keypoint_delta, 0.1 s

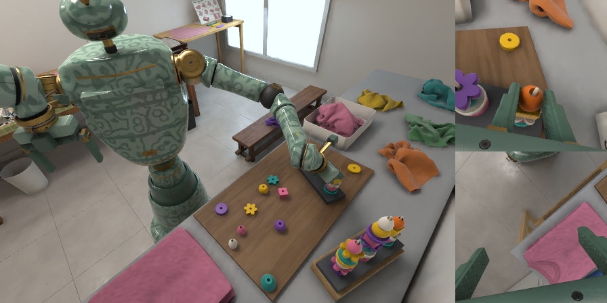R -426 364 385, 0 100 0, 98 0 22, 110. L 326 598 496, 70 68 23, 31 0 -95, 28. Base. Camera 733, -6 68 73, 100 9 0

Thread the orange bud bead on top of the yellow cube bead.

R500500500 L499500500505499488497499513 B500500500
